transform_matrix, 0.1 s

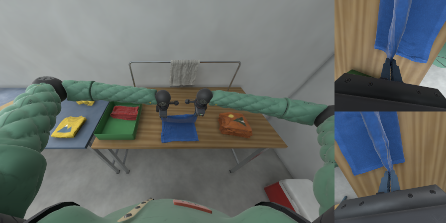R 680 -207 134, 22 1 -97, 97 1 22, 4. L 666 23 135, 23 0 -97, -97 -1 -23, 4. Base. Head 0 46. Camera 145 -2 730, 69 0 -73, 0 -100 0
right matrix: -0.009 0.975 0.223 0.680 1.000 0.007 0.008 -0.207 0.006 0.223 -0.975 0.134; gripper: 0.004
left matrix: 0.007 -0.974 0.226 0.666 -1.000 -0.006 0.004 0.023 -0.003 -0.226 -0.974 0.135; gripper: 0.004
base: 0.000 0.000 0.000
head: 0.000 0.803

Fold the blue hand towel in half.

right matrix: -0.009 0.967 0.256 0.660 1.000 0.007 0.009 -0.207 0.007 0.256 -0.967 0.111
left matrix: 0.007 -0.966 0.259 0.646 -1.000 -0.006 0.005 0.023 -0.003 -0.259 -0.966 0.112
